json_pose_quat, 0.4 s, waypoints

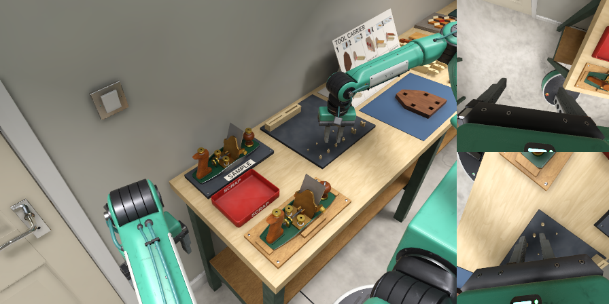R 509 -186 107, 0 1 -100, 75 66 1, 28. L 463 527 260, 0 0 -100, 0 -100 0, 110. Base. Camera 90 627 894, 56 -46 -69, -69 -72 -9
{"right": {"position": [0.509, -0.186, 0.107], "rotation": [0.002, -0.415, -0.910, -0.004], "gripper": 0.028}, "left": {"position": [0.463, 0.527, 0.260], "rotation": [0.001, 1.000, 0.000, -0.001], "gripper": 0.110}, "base": [0.000, 0.000, 0.000]}

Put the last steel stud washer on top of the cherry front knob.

{"right": {"position": [0.569, -0.301, 0.101], "rotation": [0.000, -0.206, -0.979, -0.001]}, "left": {"rotation": [0.000, 1.000, 0.000, -0.001]}}
